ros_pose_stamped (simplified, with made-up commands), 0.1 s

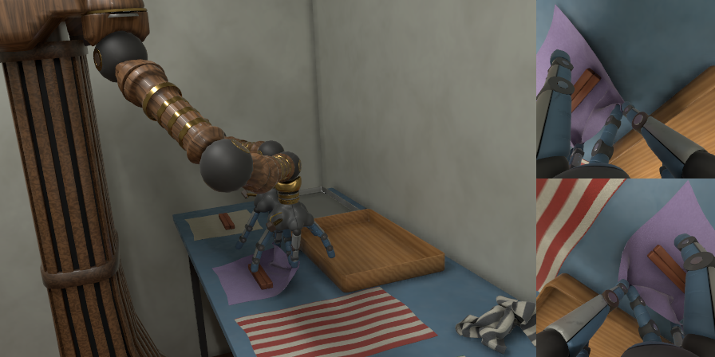R 482 -251 77, 0 0 -100, 0 100 0, 0, tips 0 -5 182, 116 0 177, 0 14 183, -115 0 177. L 481 -78 77, -1 0 -100, 0 100 0, 0, tips 0 3 181, 126 0 173, 6 -12 184, -129 0 171. Base. Camera 98 -1669 725, 22 94 -26, 97 -25 -8
right_pose: {position: {x: 0.4824, y: -0.2510, z: 0.0768}, orientation: {x: -0.001, y: 1.000, z: 0.001, w: 0.000}}
right_gripper: {position: 0.0000}
right_thumb: {thumb_x: 0.0000, thumb_y: -0.0054, thumb_z: 0.1817}
right_index: {index_x: 0.1159, index_y: -0.0001, index_z: 0.1765}
right_middle: {middle_x: 0.0001, middle_y: 0.0137, middle_z: 0.1829}
right_ring: {ring_x: -0.1155, ring_y: 0.0000, ring_z: 0.1768}
left_pose: {position: {x: 0.4815, y: -0.0777, z: 0.0774}, orientation: {x: -0.001, y: -1.000, z: -0.001, w: 0.003}}
left_gripper: {position: 0.0000}
left_thumb: {thumb_x: 0.0000, thumb_y: 0.0035, thumb_z: 0.1809}
left_index: {index_x: 0.1261, index_y: 0.0000, index_z: 0.1729}
left_middle: {middle_x: 0.0058, middle_y: -0.0122, middle_z: 0.1838}
left_ring: {ring_x: -0.1292, ring_y: 0.0000, ring_z: 0.1710}
base: {forward: 0.0000, left: 0.0000, turn_left: 0.000}

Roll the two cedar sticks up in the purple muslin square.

right_pose: {position: {x: 0.4950, y: -0.2514, z: 0.0682}, orientation: {x: -0.001, y: 1.000, z: 0.001, w: 0.002}}
right_thumb: {thumb_x: 0.0000, thumb_y: 0.0105, thumb_z: 0.1737}
right_index: {index_x: 0.1159, index_y: -0.0001, index_z: 0.1764}
right_middle: {middle_x: 0.0003, middle_y: -0.0109, middle_z: 0.1684}
right_ring: {ring_x: -0.1159, ring_y: 0.0000, ring_z: 0.1768}
left_pose: {position: {x: 0.4941, y: -0.0775, z: 0.0677}, orientation: {x: 0.000, y: -1.000, z: 0.000, w: 0.001}}
left_gripper: {position: 0.0002}
left_thumb: {thumb_x: 0.0000, thumb_y: -0.0106, thumb_z: 0.1737}
left_index: {index_x: 0.1296, index_y: 0.0000, index_z: 0.1704}
left_middle: {middle_x: -0.0002, middle_y: 0.0136, middle_z: 0.1698}
left_ring: {ring_x: -0.1298, ring_y: 0.0000, ring_z: 0.1708}
